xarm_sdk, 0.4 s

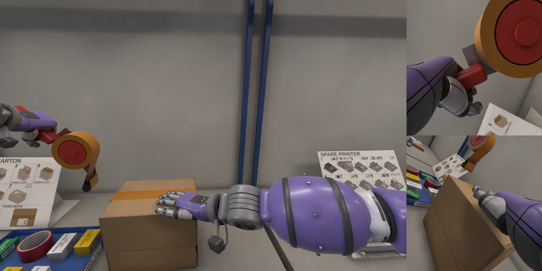R 529 131 196, 19 35 -92, 44 81 40, 22, tips 55 104 74, 27 136 105, 5 146 109, -17 140 103. L 577 587 405, 33 58 -74, -94 17 -29, 0, tips 14 -35 124, 17 -35 89, 4 -38 67, -10 -36 61. Base. Head 8 14. Camera 177 15 550, 96 14 -25, 15 -99 0
right.set_servo_cartesian([529.2, 131.1, 196.1, 156.5, -0.1, 151.5])
right.set_gripper_position(197)
right.move_thumb(55.4, 103.7, 74.1)
right.move_index(26.9, 135.6, 104.7)
right.move_middle(5.3, 146.2, 109.1)
right.move_ring(-17.4, 140.4, 102.6)
left.set_servo_cartesian([576.8, 587.1, 405.0, -158.7, 37.3, -87.1])
left.set_gripper_position(0)
left.move_thumb(14.1, -35.4, 123.9)
left.move_index(17.1, -35.3, 89.3)
left.move_middle(4.4, -37.7, 66.8)
left.move_ring(-9.7, -35.5, 61.0)
base.move(0.0, 0.0, 0.0)
head.move(8.4, 14.4)

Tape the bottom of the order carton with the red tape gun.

right.set_servo_cartesian([543.6, 72.2, 261.5, 156.9, 0.1, 132.2])
right.set_gripper_position(262)
right.move_thumb(55.4, 103.7, 74.0)
right.move_index(27.0, 143.1, 97.3)
right.move_middle(4.3, 152.4, 102.8)
right.move_ring(-17.4, 143.9, 98.3)
left.set_servo_cartesian([576.1, 585.4, 406.2, -158.7, 36.5, -87.1])
left.move_thumb(17.8, -49.8, 120.9)
left.move_index(14.5, -28.5, 80.4)
left.move_middle(8.1, -41.5, 62.2)
left.move_ring(-9.7, -39.5, 57.0)
base.move(0.0, -0.1, 0.0)
